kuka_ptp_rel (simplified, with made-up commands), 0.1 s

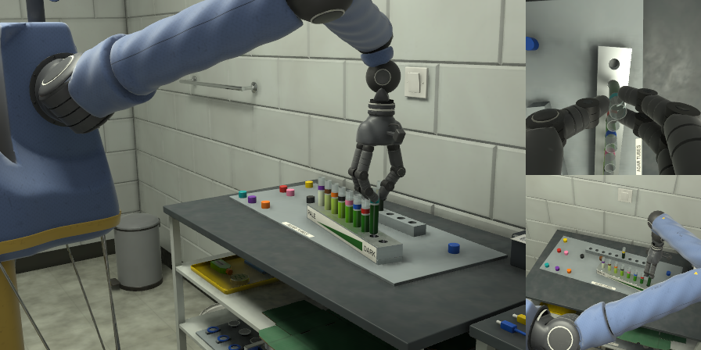R joints 131 59 -134 110 -78 18 -33, 667 -478 158, -5 1 -100, -97 22 5, 7, tips 0 -15 176, 15 15 178, -15 15 178. Torso joints 629. Camera -297 -1522 523, 52 83 -22, 84 -54 -3

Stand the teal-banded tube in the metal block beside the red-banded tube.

PTP_REL {A1 -0.11, A2 0.09, A3 -0.01, A4 0.06, A5 0.07, A6 -0.14, A7 0.01}
GRIP(0.0)
